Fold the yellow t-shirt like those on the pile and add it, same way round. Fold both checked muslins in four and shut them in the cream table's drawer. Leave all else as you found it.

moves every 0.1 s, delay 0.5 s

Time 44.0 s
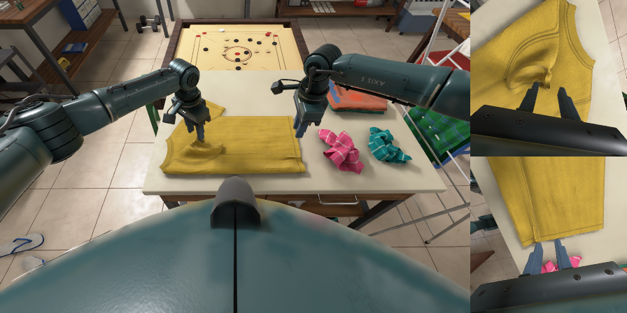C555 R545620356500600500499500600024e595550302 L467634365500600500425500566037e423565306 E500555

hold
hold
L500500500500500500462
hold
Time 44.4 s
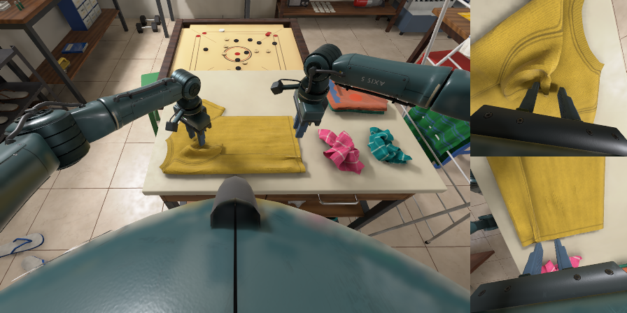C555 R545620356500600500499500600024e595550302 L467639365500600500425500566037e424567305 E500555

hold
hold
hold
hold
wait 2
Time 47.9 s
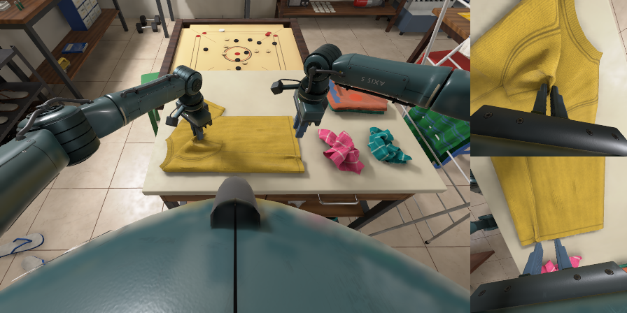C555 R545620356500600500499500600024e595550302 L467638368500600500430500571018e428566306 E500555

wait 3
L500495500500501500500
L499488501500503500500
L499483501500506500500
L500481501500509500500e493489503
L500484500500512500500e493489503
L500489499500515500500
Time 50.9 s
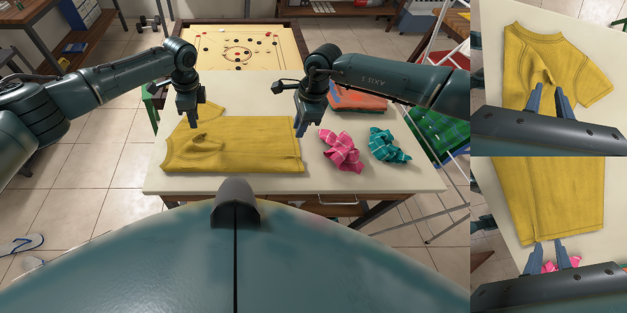C555 R545620356500600500499500600024e595550303 L467620367500600501499499600025e420557308 E500555

B502500500
B503500500
R500501500 B504500500
B505499500
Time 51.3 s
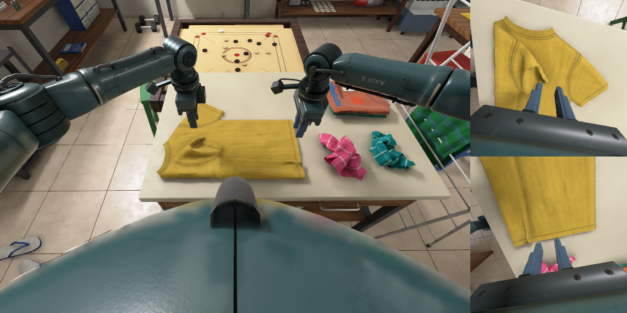C555 R545620356500600500499500600024e595550302 L467620366500600500499500600025e420557308 E500555

B506499500
B507499500
B507499500
B508499500
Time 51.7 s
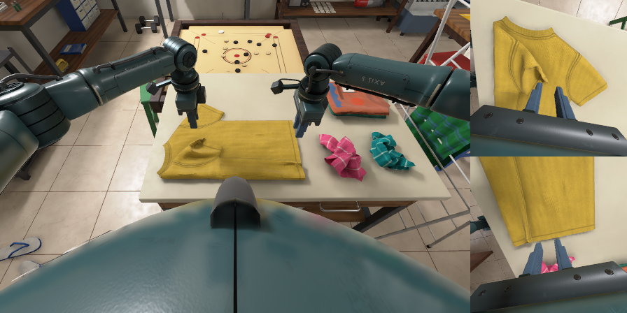C555 R545620356500600500499500600024e595550302 L467620366500600500499500600025e420557308 E500555

B508499501
B509499501
B509499500
B510499500
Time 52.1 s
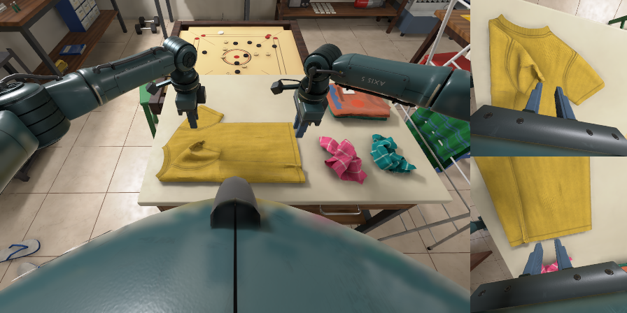C555 R545620356500600500499500600024e595550302 L467620366500600500499500600025e420557308 E500555

B510499500
B510499500
B510499500
B511498500
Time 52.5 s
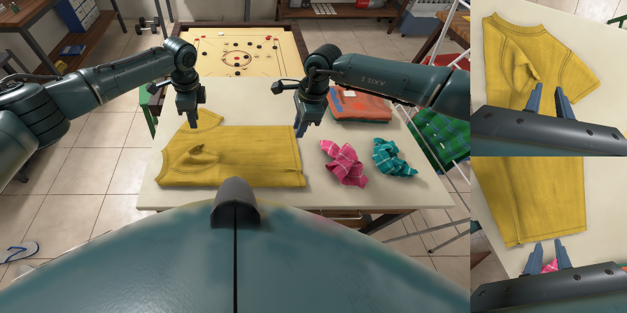C555 R545620356500600500499500600024e595550302 L467620366500600500499500600025e420557308 E500555

B511498500
B510499500
B510499500
B510499500
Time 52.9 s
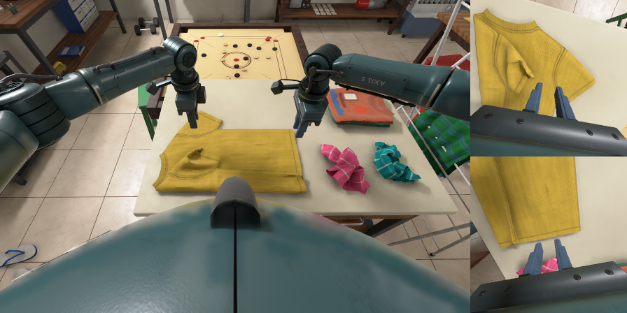C555 R545620356500600500499500600024e595550302 L467620366500600500499500600025e420557308 E500555

B510499500
B509499500
B508499500
B508499500
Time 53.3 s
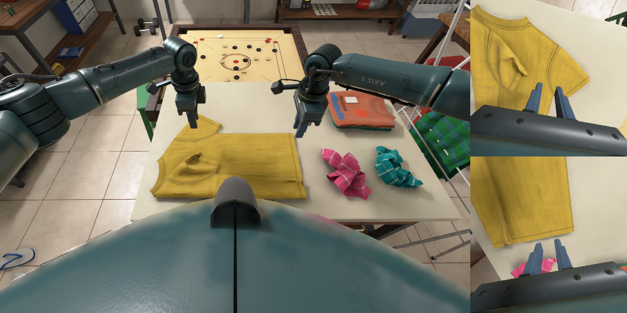C555 R545620356500600500499500600024e595550302 L467620366500600500499500600025e420557308 E500555

B508499500
B507499500
B506499500
B505499500
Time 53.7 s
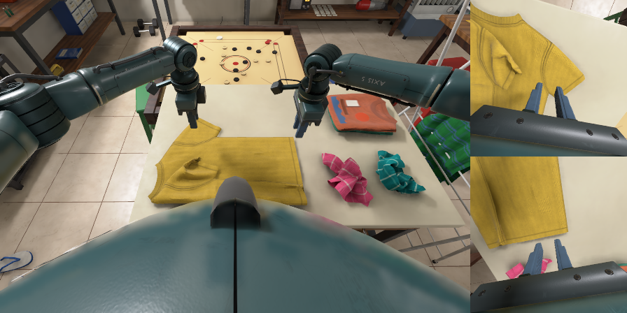C555 R545620356500600500499500600024e595550302 L467620366500600500499500600025e420557308 E500555

B504500500
B504500501
hold
B502499500
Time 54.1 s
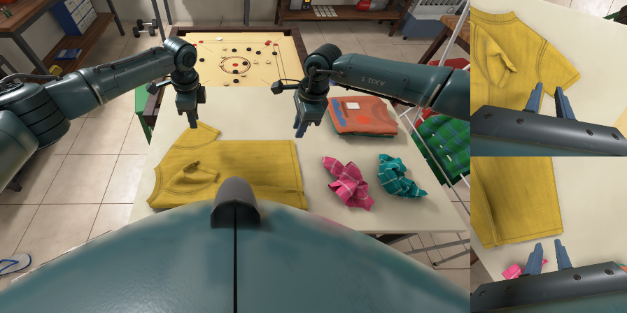C555 R545620356500600500499500600024e595550302 L467620366500600500499500600025e420557308 E500555

hold
hold
L500500500
hold
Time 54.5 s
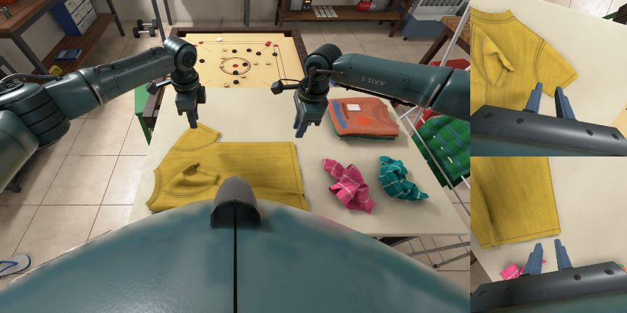C555 R545620356500600500499500600024e595550302 L467620366500600500499500600025e420557308 E500555

hold
hold
hold
hold
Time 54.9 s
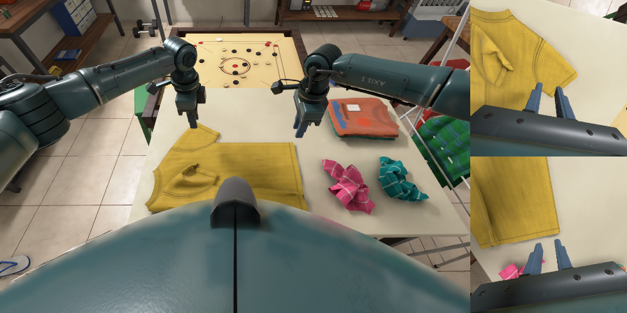C555 R545620356500600500499500600024e595550302 L467620366500600500499500600025e420557308 E500555

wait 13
R500499500 L500499500
Re501503500 Le499503501
Re502506500 Le498506501
Re502508500 Le497508501
Re502508500 Le498508501
Re502508500 Le498509501
Re502509500 Le498509502
Re502511500 Le498510502
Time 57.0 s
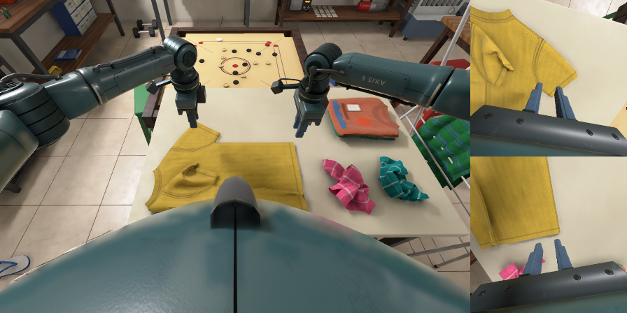C555 R545618356500600500499500600024e595549302 L467618366500600500499500600025e420557308 E500555

Re502511500 Le498511502
R500500500e502511500 Le499511502
Re501509500 L500500500e499509501
R500500500e500507500 L500500501e500506501
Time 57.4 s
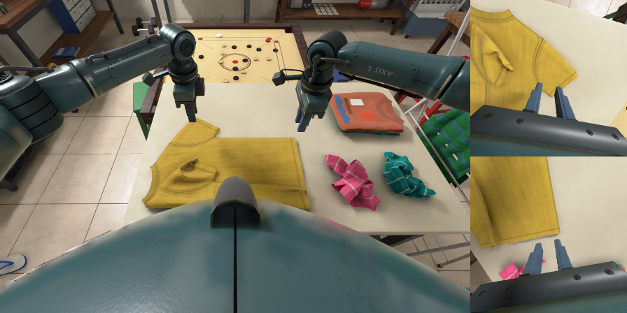C555 R545611356500600500499500600024e596547302 L467611366500600500499500600025e419554309 E500555

Re500505500 Le500504501
R500501500 L500501500
hold
hold
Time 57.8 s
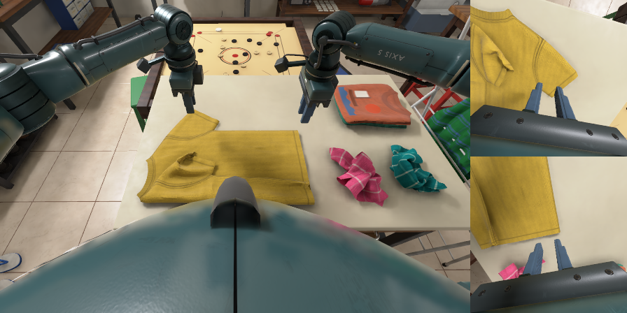C555 R545603356500600500499500600024e597543302 L467603366500600500499500600025e418550309 E500555

hold
hold
R500501500500500500514 L500501501500500500517
R499503502 L499503506
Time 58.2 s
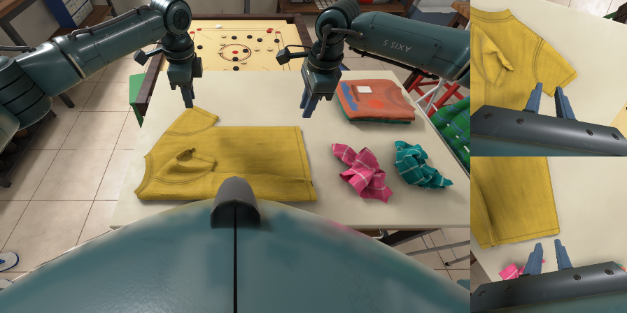C555 R545600356500600500499500600024e597541302 L467600366500600500499500600025e418548309 E500555

R497506504 L498506512501500500500
R495509505 L496510518502500500500
R495512506 L495512523502500500500
R496514506 L495514524502500501500
R496516505 L497516521502500501500
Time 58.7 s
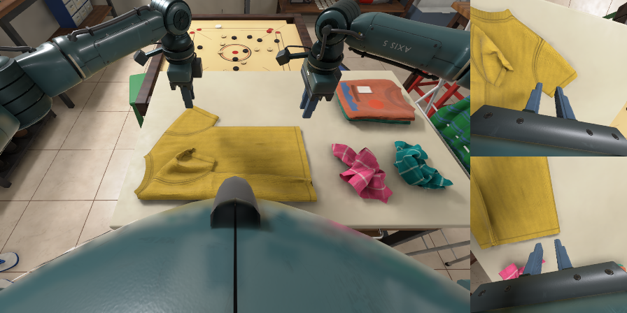C555 R545600356500600500499500600030e597541302 L467600367500600500499500600031e419548310 E500555

R497521503 L498520514502501500500
R499525501 L499523509
R500522500 L500520505
R500515500 L500513503
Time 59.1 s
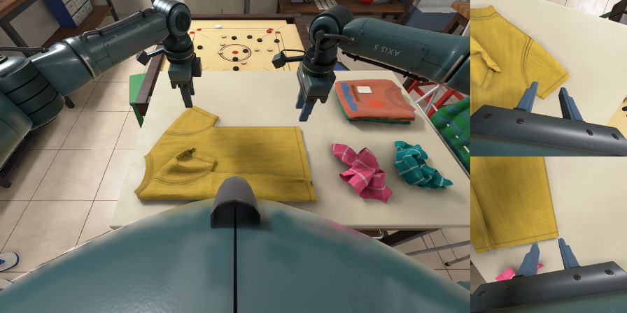C555 R543605358500600500499500600038e594544304 L465605375500600503499497600042e425549311 E500555

R500507500 L500507502
hold
L500500500
hold
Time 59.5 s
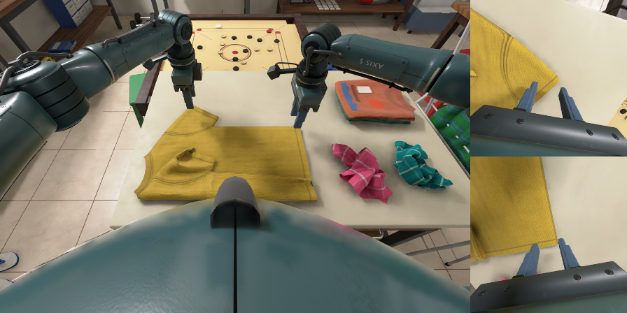C555 R542614359500600500499500600038e592548304 L464614381500600504500496600042e432552312 E500555

R500501500 L499501500
R500506501 L499506501
R500512502 L499511503
R500515502 L500513504
